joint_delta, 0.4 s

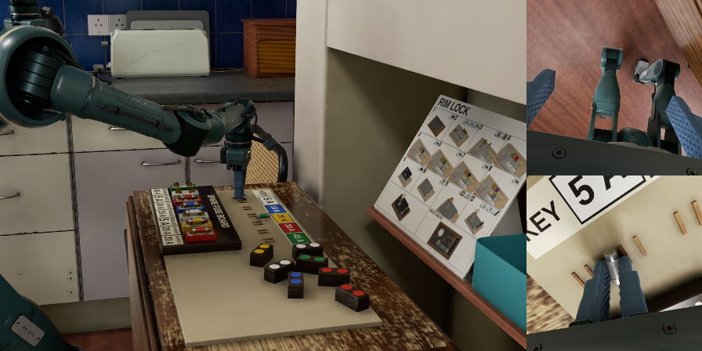R joints 62 25 -56 53 58 -90 80, 597 -252 777, 0 0 -100, -86 -51 0, 10. L joints 121 50 -89 126 -59 98 -102, 311 167 1076, 0 0 -100, 0 -100 0, 110. Torso joints 345. Base. Camera -701 -1288 1294, 77 57 -27, 60 -80 1

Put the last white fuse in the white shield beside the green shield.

R505513506540504473515497 B500500500
